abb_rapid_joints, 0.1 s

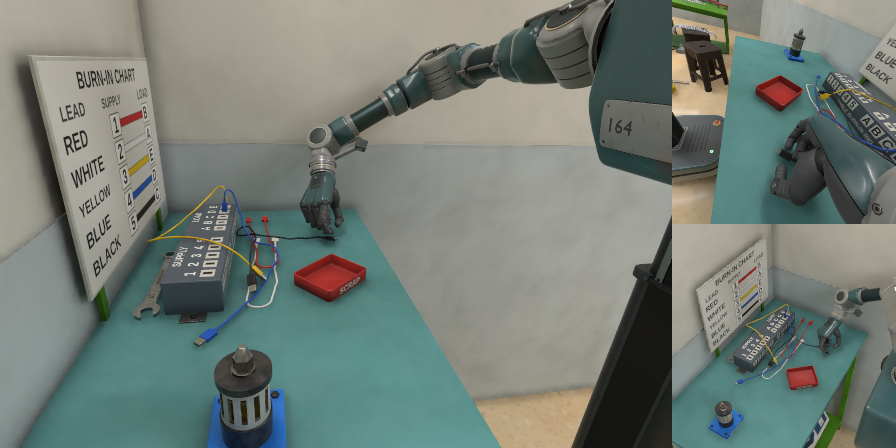R joints 44 81 -76 76 138 -66 -81, 368 -417 840, -29 19 -94, 52 85 1, 13, tips 18 27 106, 17 67 108, 6 43 74, -10 40 66, -21 39 59. Torso joints 737. Base. Camera 516 368 1194, -17 -91 -39, -98 17 4
MoveAbsJ [44.0,81.1,-75.9,76.4,137.6,-65.8,-80.6], vmax, fine, tool0;
g_MoveTo 12.6;
Set_thumb [17.5,27.5,106.1];
Set_index [17.2,66.8,108.0];
Set_middle [6.4,43.5,74.2];
Set_ring [-9.7,40.2,66.0];
Set_little [-21.3,38.7,59.5];
Set_torso [737.1];
Set_base [0.0,0.0,0.0];

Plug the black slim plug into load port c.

MoveAbsJ [42.5,82.1,-76.0,77.8,138.3,-62.4,-83.4], vmax, fine, tool0;
g_MoveTo 12.8;
Set_thumb [17.5,27.4,106.0];
Set_index [17.0,66.5,107.9];
Set_middle [6.4,43.7,73.5];
Set_ring [-9.7,40.3,66.2];
Set_little [-20.7,39.5,59.0];
Set_base [-0.1,0.1,0.0];
